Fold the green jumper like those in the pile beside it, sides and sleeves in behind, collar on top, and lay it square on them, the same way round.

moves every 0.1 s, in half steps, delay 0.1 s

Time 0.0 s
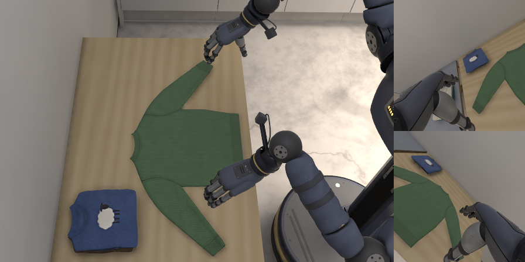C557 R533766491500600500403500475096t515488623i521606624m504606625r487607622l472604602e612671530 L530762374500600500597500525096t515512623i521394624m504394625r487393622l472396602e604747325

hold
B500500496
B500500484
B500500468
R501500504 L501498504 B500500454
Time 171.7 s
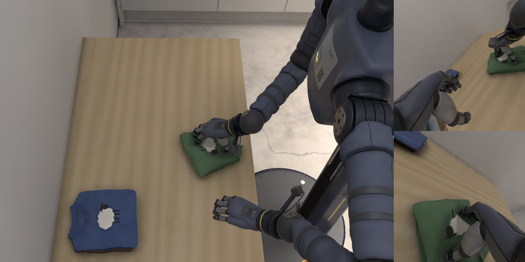C557 R523826443498600501406497534092t515494624i521598627m504603625r487604622l473600605e598776499 L536793370482596520585526455060t515491624i521416625m504416625r487416621l473413609e585696297

R490502492497480499500
R490502492498478501500i500501499
R491502494500478500500
R491502494500482500500
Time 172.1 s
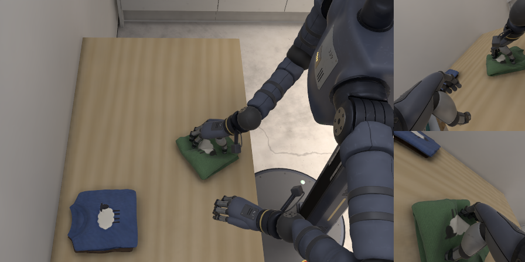C557 R522825442498600500402498519092t515494624i521598626m504603625r487604622l473600605e596775502 L536793370482596520585526455060t515491624i521416625m504416625r487416621l473413609e585696297

R492502496500486500500
R495502496500488500500i500499501
Ri500498501
R499502498
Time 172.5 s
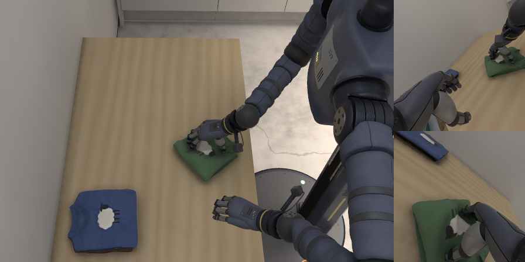C557 R520825441497600500401497512092t516494624i520598626m504603625r487604622l473600604e594775504 L536793370482596520585526455060t515491624i521416625m504416625r487416621l473413609e585696297

Ri501498500
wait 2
Ri501498501
hold
Ri500497501
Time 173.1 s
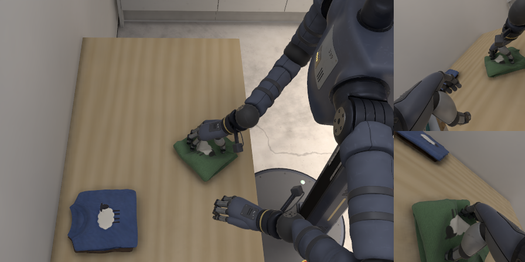C557 R520825441497600500401497512091t515494624i521597627m504603625r487604622l473601604e594775504 L536793370482596520585526455060t515491624i521416625m504416625r487416621l473413609e585696297

hold
hold
hold
Ri501499500
hold
Ri501500500
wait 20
Ri500499500
hold
hold
hold
hold
Ri501498501
hold
R500502500500498500500
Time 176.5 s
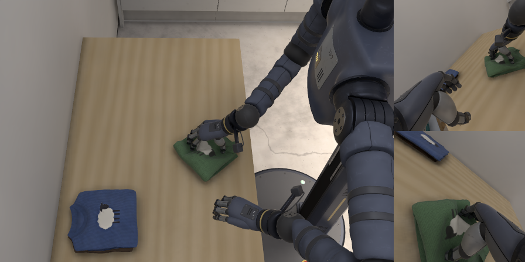C557 R520825441497600500401497511091t515494624i521597627m504603625r487604622l473601604e594775504 L536793370482596520585526455060t515491624i521416625m504416625r487416621l473413609e585696297

R499502498500494500500
R498502497499490498500i501499500
R494502494499486498500i501500500
R491502494500482500500i501501500
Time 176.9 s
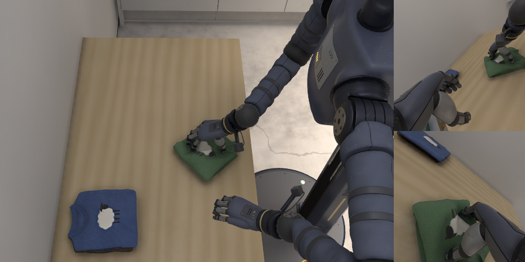C557 R520825440498600500400498507091t515494624i521596627m504603625r487604622l473601604e593775506 L536793370482596520585526455060t515491624i521416625m504416625r487416621l473413609e585696297

R491502494500476500500
R492502491500474500500i500502500
R492502491500472500500i500502499
R490502492500472500500i500503499e470488524
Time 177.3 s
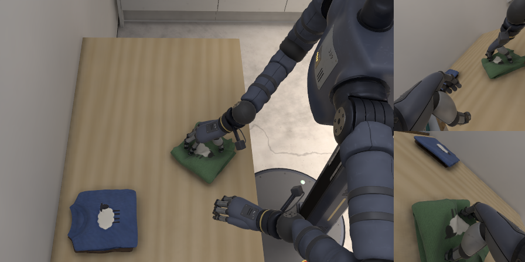C557 R518825438497600499401497489091t516494624i521597627m504603625r487604622l473601604e589773510 L536793370482596520585526455060t515491624i521416625m504416625r487416621l473413609e585696297

R490502492500472500500i501505499
R490502492500472500500i501507498
R492502491499474498500i501507498
R492500491499474498500i501505498
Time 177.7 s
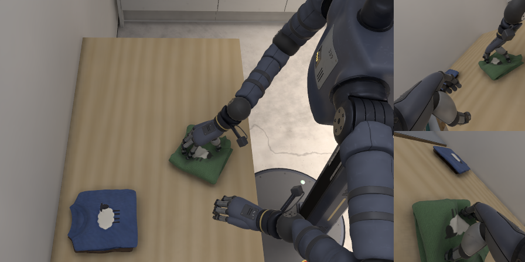C557 R516825437497600499405497469093t516494624i521601626m504603625r487604622l473601604e583770514 L536793370482596520585526455060t515491624i521416625m504416625r487416621l473413609e585696297

R492500491500472500500m501501501
R492502491500472500500
R493502493500474500500i500503499
R493500493500474500500
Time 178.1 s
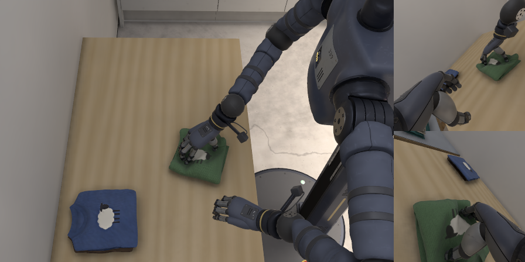C557 R514825435498600499413498450093t516494624i521601626m504604626r487604622l473601604e576767517 L536793370482596520585526455060t515491624i521416625m504416625r487416621l473413609e585696297

R493500493500472500500t501500500i500504499
R493502493499472498500i500504499
R493502493497474499500m500499500
R493500490498474501500
